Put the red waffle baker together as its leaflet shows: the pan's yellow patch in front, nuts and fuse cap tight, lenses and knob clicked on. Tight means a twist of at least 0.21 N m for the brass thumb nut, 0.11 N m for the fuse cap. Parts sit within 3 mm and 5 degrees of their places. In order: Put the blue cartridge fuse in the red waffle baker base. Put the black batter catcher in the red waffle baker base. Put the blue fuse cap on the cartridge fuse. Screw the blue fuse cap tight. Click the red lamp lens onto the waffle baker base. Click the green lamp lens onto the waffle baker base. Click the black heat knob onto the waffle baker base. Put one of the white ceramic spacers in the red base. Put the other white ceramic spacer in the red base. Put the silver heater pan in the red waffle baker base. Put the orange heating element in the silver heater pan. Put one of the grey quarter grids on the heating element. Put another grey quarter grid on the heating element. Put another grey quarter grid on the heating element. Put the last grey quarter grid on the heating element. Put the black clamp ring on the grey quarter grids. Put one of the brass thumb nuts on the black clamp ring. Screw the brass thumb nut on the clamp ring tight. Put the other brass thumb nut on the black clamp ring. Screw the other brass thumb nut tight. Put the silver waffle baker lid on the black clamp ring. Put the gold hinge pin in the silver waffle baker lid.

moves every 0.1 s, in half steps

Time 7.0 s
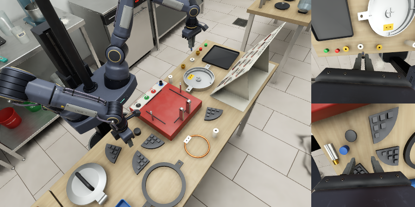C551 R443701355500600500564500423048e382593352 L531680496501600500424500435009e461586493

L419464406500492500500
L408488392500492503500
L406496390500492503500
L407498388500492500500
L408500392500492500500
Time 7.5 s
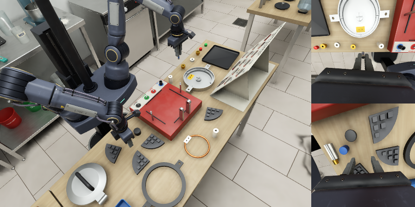C551 R443701355500600500564500423048e382593352 L509675470501600500429501430009e444581496

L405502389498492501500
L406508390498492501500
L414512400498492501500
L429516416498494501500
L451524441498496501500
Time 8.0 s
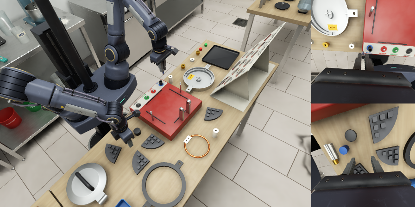C551 R443701355500600500564500423048e382593352 L489677446501600501433501426009e444581497

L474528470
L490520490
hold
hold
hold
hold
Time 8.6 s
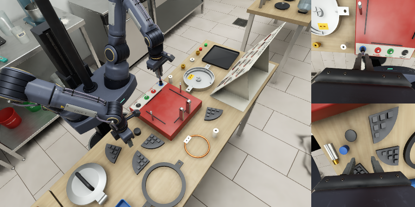C551 R443701355500600500564500423048e382593352 L484682440500600500434500425009e447581495

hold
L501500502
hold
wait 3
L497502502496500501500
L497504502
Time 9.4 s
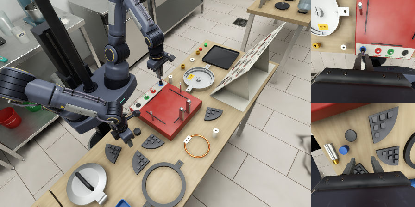C551 R443701355500600500564500423048e382593352 L484682440500600499434499425009e447581495

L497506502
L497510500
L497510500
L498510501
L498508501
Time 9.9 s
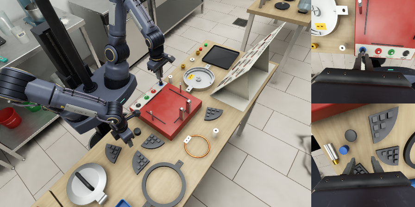C551 R443701355500600500564500423048e382593352 L484684440500600498434498425009e448581494

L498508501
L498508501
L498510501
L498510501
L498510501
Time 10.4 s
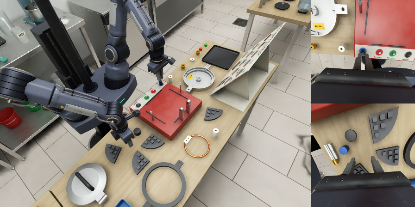C551 R443701355500600500564500423048e382593352 L484687440500600498434498425009e449581493

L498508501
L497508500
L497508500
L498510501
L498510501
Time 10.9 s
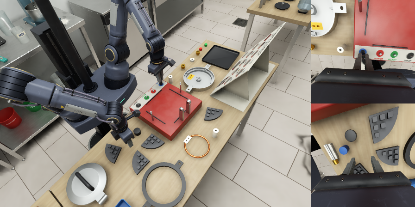C551 R443701355500600500564500423048e382593352 L484690440500600498434498425009e451582492

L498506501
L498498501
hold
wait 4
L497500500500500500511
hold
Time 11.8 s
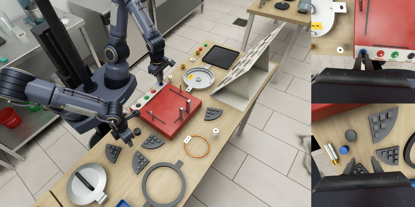C551 R443701355500600500564500423048e382593352 L484690440500600498434498425009e451582492

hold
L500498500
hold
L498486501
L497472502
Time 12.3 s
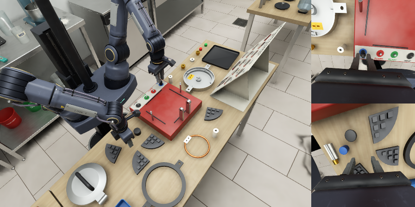C551 R443701355500600500564500423048e382593352 L484690440499600498434498425020e451582492

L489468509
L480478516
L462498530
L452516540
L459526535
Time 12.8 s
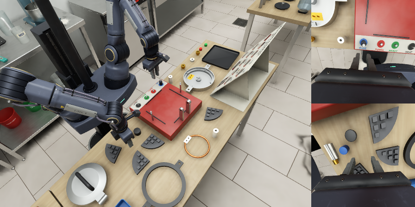C551 R443701355500600500564500423048e382593352 L476688447500600498434498425020e442581498

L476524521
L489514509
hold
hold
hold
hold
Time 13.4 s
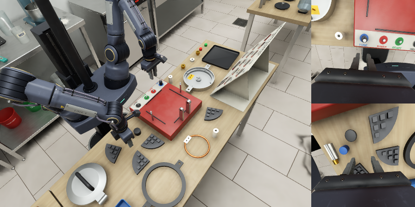C551 R443701355500600500564500423048e382593352 L474690448500600498434498425020e441581499

R498490501e500492500 L498492501e500492500
R498476501e500478500 L498478501e500478500
R498460501e500464500 L498460501e498464501
R498448501e496454501 L497448500e494456505
R497448500e496454501 L497448500e494458505
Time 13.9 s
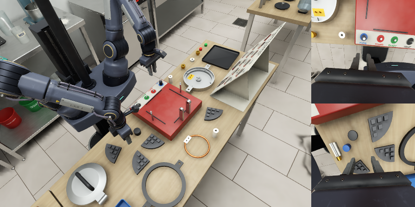C551 R443692355500600500564500423048e381586352 L474681448500600498434498425020e440575499

R497452500e498456501 L498454501e498458501
R497460500e502460499 L498458501e502458499
R500460500e502460499 L498460501e502458499
R498456501e502458499 L498456501e500458500
R498462501e504460499 L498464501e505456496
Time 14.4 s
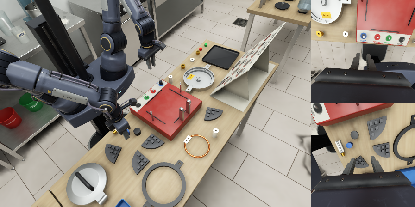C551 R443681355500600500564500423048e381575352 L474671448499600498434498425020e439564500

R498478501e509470495 L498478501e512466493
hold
hold
hold
L497498500
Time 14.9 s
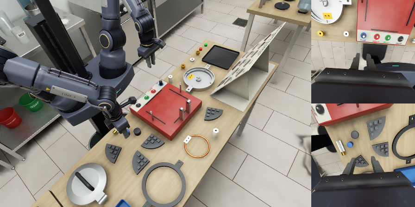C551 R443679355500600500564500423048e382571352 L474669448499600498434498425020e441559499

hold
B504500500
B512501501
B517502501
B513502501
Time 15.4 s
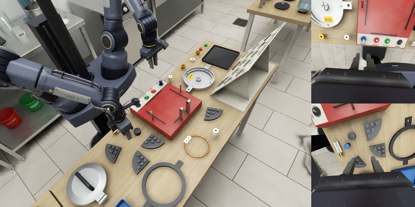C551 R446679353500600500564500423048e386571349 L477669446500600498434498425020e444559497

hold
hold
hold
L500498500
hold
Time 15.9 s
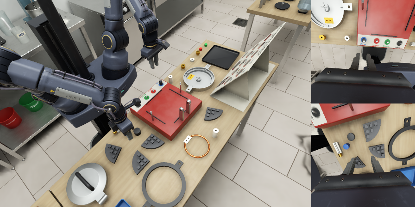C551 R447679352500600500564500423048e387571349 L479669446500600498434498425020e445559496

hold
hold
R493508511500496500500 L512504509
R487522525500490500500 L532512515
R477546546500482500500 L563524529500498500500
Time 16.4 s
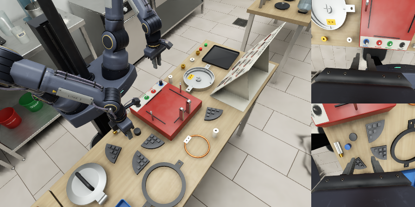C551 R446682356500600500568500426048e388571349 L484671448499600498434498425020e447559495

R470564562500476500500 L588532540
R466570573500474500500 L604538548502498499500
R464570571500474500500 L613542553502498499500
R474556551499480498500 L617544555502498499500
R485536527500490500500 L613542553
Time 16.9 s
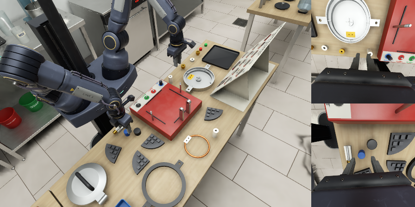C551 R439699371500600499581500442048e399575351 L512681460499600499436498423020e465563487

R493518511502496499500 L616544554500496497500
R497504502 L614542551
L615542552
L615542552502498499500
L615542552502496499500
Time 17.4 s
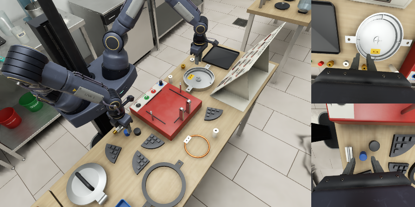C551 R439700372500600500582500442048e401576351 L542693474499600499438499422020e487577484

L612542549
R497500500 L607540548500498497500
L593534541500498497500
L562528527
L531522511
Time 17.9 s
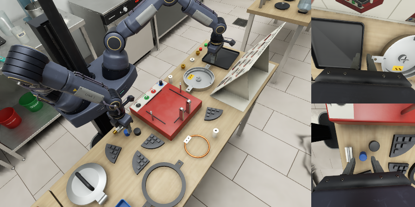C551 R439701372500600500582500442048e401576351 L566703484499600500439499421020e502596486

L511512504
L502502499
hold
hold
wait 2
L497496500
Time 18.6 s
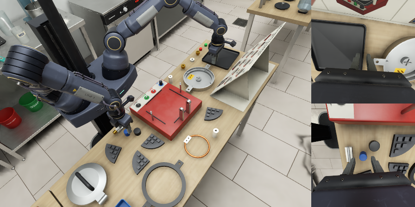C551 R439701372500600500582500442048e401576351 L567704484500600500439500421020e503599486

L496496498
L496496498
hold
hold
L497508500
L497518500
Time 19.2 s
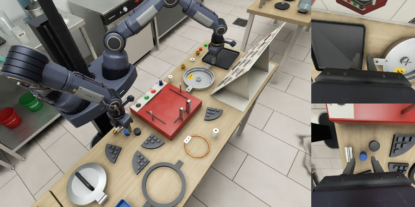C551 R438701372500600500582500442048e401576351 L566705484500600500439500421020e503599486

L497524500
L500522500
L497514500
L497504500
hold
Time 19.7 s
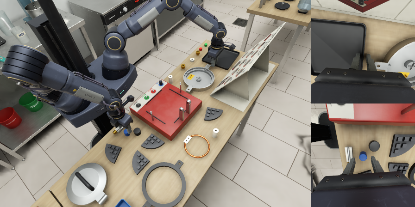C551 R439701372500600500582500442048e401576351 L566710484500600500439500421020e505602486

L497498500502500499480
hold
hold
hold
hold
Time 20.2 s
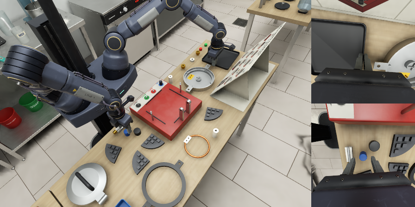C551 R439701372500600500582500442048e401576351 L566710484500600500439501421004e505601486

hold
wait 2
L497478500
L495456497
L483424488500508500500
L467400478500516500500
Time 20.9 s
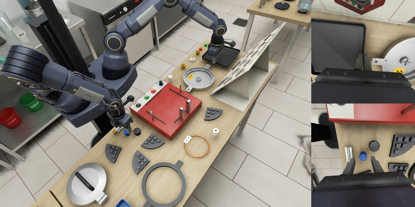C551 R439701372500600500582500442048e401576351 L566704484500600500439500421002e502596486

L455382469502522499500
L446380461500526500500
L440378456500530500500
L434388455500532500500
L420404443501540502500
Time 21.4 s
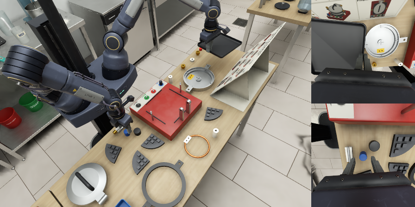C551 R439701372500600500582500442048e401576351 L552672473501600500421501439002e483575486

L407430433501546502500
L397460423500552500500
L390484418500556500500
L387496418500558500500
L386498417500558500500
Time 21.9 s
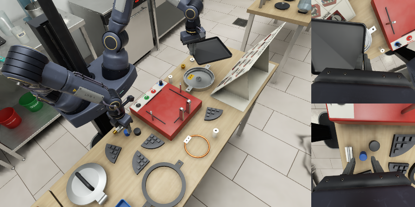C551 R438701372500600500582500442048e402576351 L526663454501600500402501482002e466564487

L385498415500558500500
L389498417500556500500
L387498418500558500500
L386498417500558500500
L387500418500556500500
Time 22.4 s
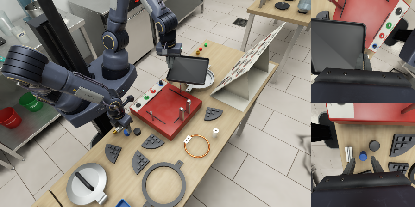C551 R438701372500600500582500442048e402576351 L496662432501600500406501533002e460561487

L390508418500556500500
L408536432500546500500
L428568447498536501500e560520440
L457598468498520501500
L482610486498508501500
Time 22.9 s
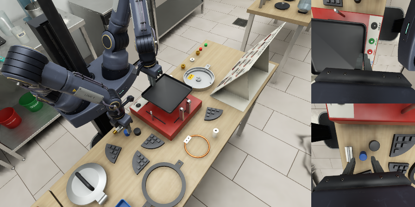C551 R438701372500600500582500442048e402576351 L475675417501600501425500566002e471564474

L495590497
L498558501
L500526503
L500508503499500498500
hold
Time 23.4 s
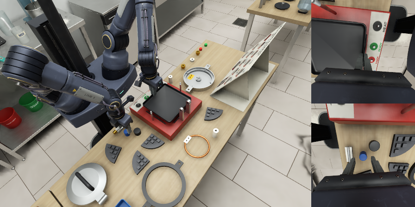C551 R438701372500600500582500442048e402576351 L475689416500600500425500566002e478569465

hold
hold
L497498500499500498500
L497500500
L498502501
L498504501498500497500
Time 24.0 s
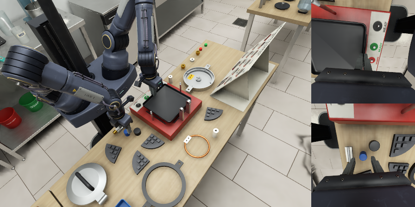C551 R438701372500600500582500442048e402576351 L475690416501600500425501566002e478569464

L498504501
L498506501
L498506501
L498508501
L498508501
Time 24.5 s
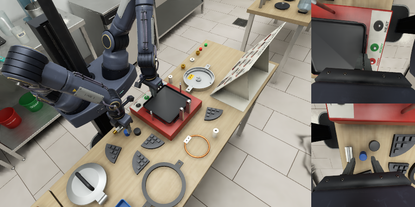C551 R438701372500600500582500442048e402576351 L475692416502600499425502566002e479570463

L498508501
L500508500
L498508501
L498508501
L498508501499500498500
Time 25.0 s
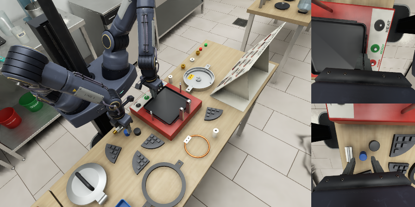C551 R438701372500600500582500442048e402576351 L475695416502600499425502566002e480571461

L497508500
L497506500
L498498501
hold
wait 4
L500498500500500500510
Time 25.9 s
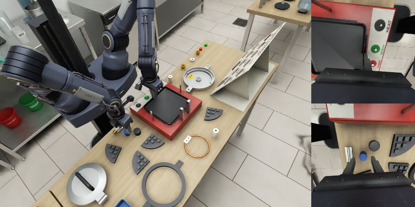C551 R438701372500600500582500442048e402576351 L475696416502600499425502566002e480572460

hold
hold
L497498500
R498500501
R498512501 L498486501
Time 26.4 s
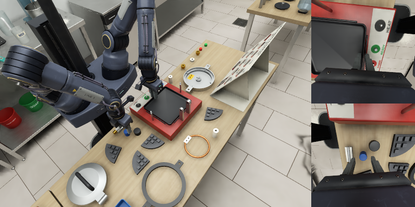C551 R438701372500600500582500442048e402576351 L475695416502600499425502566012e480572460

R498528501 L500468503
R498538501 L509456518500494500500
R498536501500500500460 L525454541500488500500
R498524501500500500460 L546458571500478500500
R498510501499500498460 L564464595498472501500
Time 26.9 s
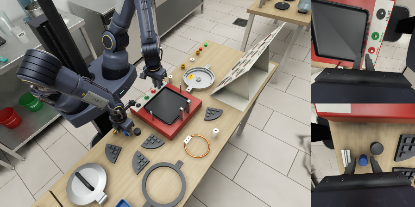C551 R438709372500600500582500442036e409580352 L482685427502600499418502557012e474566474

R498500501499500498460 L575476612500468503500
R498498501500500500471 L579486616501466502526
L576494613500466500500
L576498613502466499500
L579500616502464499500
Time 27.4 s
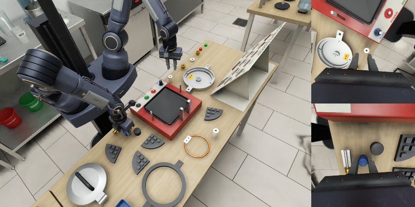C551 R438709372500600500582500442027e409580352 L503682456501600499405501530033e464563489

L577498615501466502500
L577500615501466502500
L576502613502466499500
L576510613502466499500
L575518612502466499500
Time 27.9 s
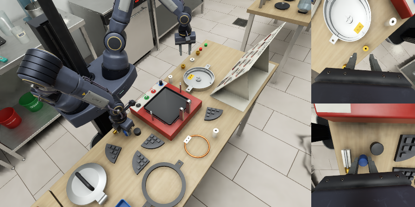C551 R438709372500600500582500442027e409580352 L524684486500600499400500499038e469567493

L574532610502466499500
L574542610502466499500
L571548607500468500500
L572550604500468500500
L566550601502470499500
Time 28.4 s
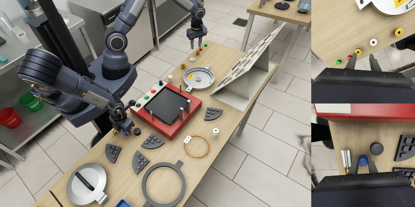C551 R438709372500600500582500442027e409580352 L543696514500600499405500470038e485582500

L562548591502472499500
L543540565502480499500
L524530534502488499500
L510516513
L501504502
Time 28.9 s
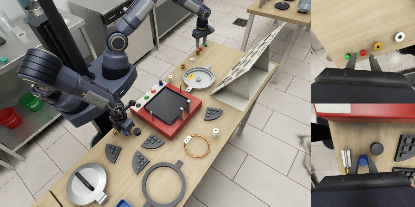C551 R438709372500600500582500442027e409580352 L552704527500600500409500458038e494595506

hold
hold
R498482501500498500500
R502462506500494500500
R512442521500474500500 L497498500
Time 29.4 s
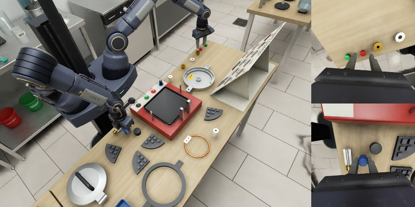C551 R439704373500600500584500445027e406578352 L552704527500600500409500458038e494595506

R524432540500450500500
R533432555500432500500
R539436563500422500500
R542440566500416500500
R542444566502416499500
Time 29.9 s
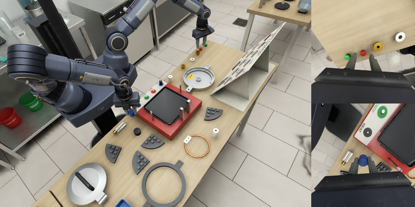C551 R449687388500600500600500509027e403575353 L552704527500600500409500458038e495596506

R539454566502416499500
R539464566500416500500
R542476566500416500500
R542486566500418500500
R542494566502416499500
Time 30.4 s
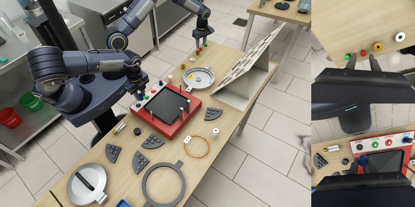C551 R461680405499600500566501575027e413581355 L552704527500600500409500458038e494595506

R542498566502416499500
R542498566502416499500
R542498566500416497500
R540498568500416497500
R539500566499418498500
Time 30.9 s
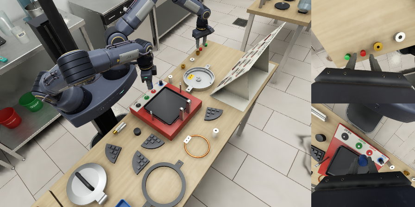C551 R471680421500600500503500600027e428591363 L552704527500600500409500458038e494595506

R542500566500416500500
R542500566500416500500
R538498562502420499500e541546546
R534500557502428499500e536542546
R522512538500452497500e526534533
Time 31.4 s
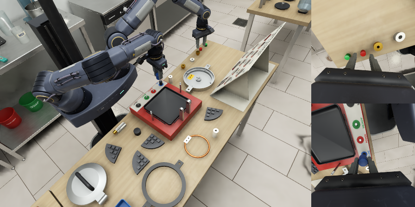C551 R483680439500600500433500574027e439602375 L552704527500600500409500458038e494595505

R510520520500476497500
R502516506502490499500
hold
R497500500500500500500
hold
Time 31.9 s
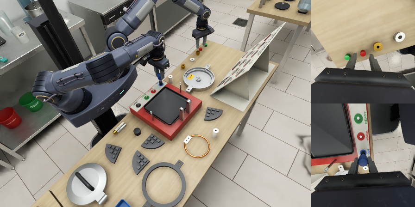C551 R484683440500600500428500569027e441605377 L552704527500600500409500458038e494595505

hold
R496500498
R496502498
R497506500
R497508500
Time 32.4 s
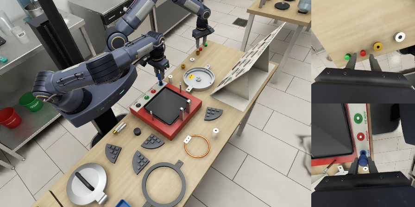C551 R484684440500600500428500569027e441606377 L552704527500600500409500458038e494595506

R497510500
R497510500
R497510500
R497508500
R497508500
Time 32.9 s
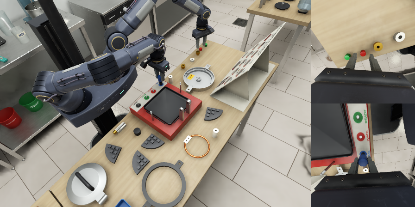C551 R484687440500600500428500569027e442607377 L552704527500600500409500458038e494595506

R497510500
R496510501
R496510501
R497508500
R497508500
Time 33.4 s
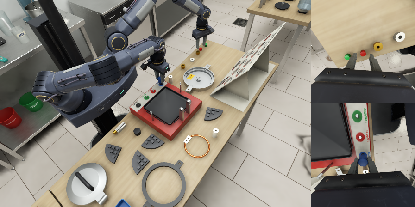C551 R484690440500600500428500569027e442608377 L552704527500600500409500458038e494595505

R497510500
R497510500
hold
R497498500
hold
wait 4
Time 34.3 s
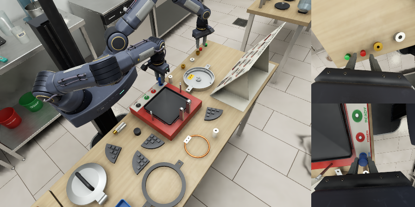C551 R484691440500600500428500569027e443609377 L552704527500600500409500458038e494595505

R497498500500518500500
R497500500500554500500
R497502500500582500500
R497502500500594500500
R497502500500596500500
